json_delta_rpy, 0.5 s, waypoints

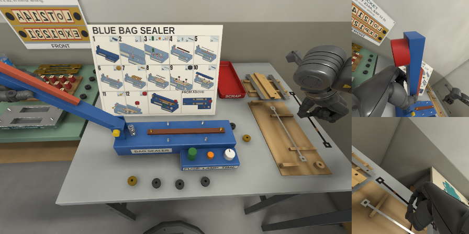R 442 -450 78, -3 -7 -100, 0 -100 7, 0, tips 18 39 106, 19 53 108, 7 43 69, -10 41 62, -22 40 56. L 432 268 243, -3 -98 -17, -100 3 0, 16, tips 15 -25 124, 15 -66 126, 6 -45 62, -10 -43 55, -22 -41 51. Base. Head -4 40. Camera 166 -6 446, 64 -5 -77, -7 -100 1

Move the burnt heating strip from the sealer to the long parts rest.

{"right": {"position": {"x": 0.3, "y": -7.4, "z": -44.4}, "rotation": {"roll": 0.0, "pitch": -0.5, "yaw": 3.7}, "thumb": {"thumb_x": 0.5, "thumb_y": 2.5, "thumb_z": -1.3}, "index": {"index_x": 0.9, "index_y": -2.8, "index_z": -1.9}, "middle": {"middle_x": 0.0, "middle_y": 0.3, "middle_z": -0.3}, "ring": {"ring_x": -0.3, "ring_y": 0.0, "ring_z": -0.4}, "little": {"little_x": 0.4, "little_y": 0.2, "little_z": -0.6}}, "left": {"position": {"x": 0.1, "y": 0.2, "z": 0.2}, "rotation": {"roll": 0.0, "pitch": 0.1, "yaw": 0.0}, "grip": 0.01, "thumb": {"thumb_x": 2.6, "thumb_y": -14.9, "thumb_z": -3.8}, "index": {"index_x": 2.1, "index_y": 15.6, "index_z": -4.3}, "middle": {"middle_x": 0.0, "middle_y": -0.1, "middle_z": 0.0}, "ring": {"ring_x": -0.1, "ring_y": -0.2, "ring_z": -0.3}, "little": {"little_x": 0.4, "little_y": 0.0, "little_z": 0.0}}, "base": {"forward": 0.1, "left": -0.1, "turn_left": 0.0}}
